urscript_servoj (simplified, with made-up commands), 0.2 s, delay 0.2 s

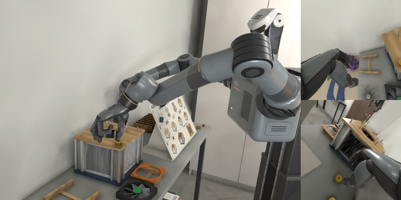R joints 65 75 -82 78 136 -54 -78, 582 -355 101, 0 -1 -100, 29 96 0, 43, tips 17 17 124, 26 77 125, 6 77 124, -13 40 67. L joints 119 61 -123 111 70 -43 84, 640 120 283, 0 0 -100, -100 2 0, 44, tips 17 -16 124, 26 -77 125, 6 -77 124, -13 -40 67. Torso joints 746. Base. Camera 618 1022 697, -12 -95 -29, -99 11 6
right: servoj([1.1338, 1.3154, -1.4331, 1.3561, 2.3737, -0.9494, -1.3595])
right: rq_move(140)
right: set_thumb([0.017, 0.017, 0.124])
right: set_index([0.026, 0.077, 0.125])
right: set_middle([0.006, 0.077, 0.124])
right: set_ring([-0.013, 0.040, 0.067])
left: servoj([2.0764, 1.0577, -2.1456, 1.9439, 1.2261, -0.7528, 1.4718])
left: rq_move(137)
left: set_thumb([0.017, -0.016, 0.124])
left: set_index([0.026, -0.077, 0.125])
left: set_middle([0.006, -0.077, 0.124])
left: set_ring([-0.013, -0.040, 0.067])
set_torso([0.746])
set_base([0.000, 0.000, 0.0000])

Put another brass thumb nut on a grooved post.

right: servoj([1.0340, 1.2150, -1.3950, 1.2300, 2.3766, -0.9433, -1.4570])
right: rq_move(139)
right: set_index([0.027, 0.077, 0.125])
right: set_ring([-0.013, 0.041, 0.067])
left: servoj([2.0758, 1.0589, -2.1458, 1.9435, 1.2263, -0.7529, 1.4706])
set_base([0.000, 0.000, -0.0001])
